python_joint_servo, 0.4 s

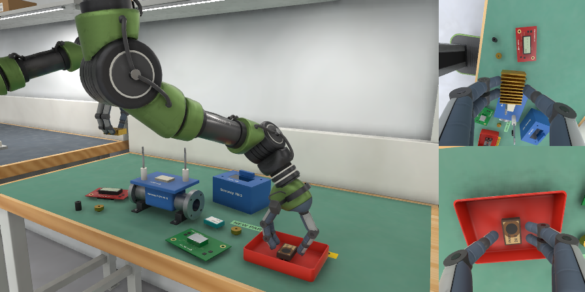R joints 28 1 71 -41 -62 -94, 391 -455 35, 1 2 -100, 11 99 2, 45, tips 0 -31 145, 12 30 147, -12 31 147. L joints -21 -5 113 -16 -71 -156, 474 103 247, 0 0 -100, 100 5 0, 33, tips 0 26 145, 12 -24 146, -12 -24 146. Torso joints 837. Base. Camera -292 -606 404, 89 42 -21, 42 -91 0
right.servo_j([0.487, 0.016, 1.231, -0.724, -1.080, -1.641])
right.gripper.move(0.045)
right.move_thumb(0.000, -0.031, 0.145)
right.move_index(0.012, 0.030, 0.147)
right.move_middle(-0.012, 0.031, 0.147)
left.servo_j([-0.359, -0.085, 1.967, -0.275, -1.236, -2.728])
left.gripper.move(0.033)
left.move_thumb(0.000, 0.026, 0.145)
left.move_index(0.012, -0.024, 0.146)
left.move_middle(-0.012, -0.024, 0.146)
torso.move(0.837)
base.move(0.000, 0.000, 0.000)

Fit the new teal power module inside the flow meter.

right.servo_j([0.333, 0.027, 1.393, -0.677, -1.559, -1.340])
right.gripper.move(0.056)
right.move_thumb(0.000, -0.037, 0.145)
right.move_index(0.012, 0.036, 0.146)
right.move_middle(-0.012, 0.036, 0.147)
left.servo_j([-0.359, -0.083, 1.965, -0.275, -1.236, -2.729])
left.gripper.move(0.018)
left.move_thumb(0.000, 0.012, 0.141)
left.move_index(0.012, -0.013, 0.143)
left.move_middle(-0.012, -0.013, 0.143)
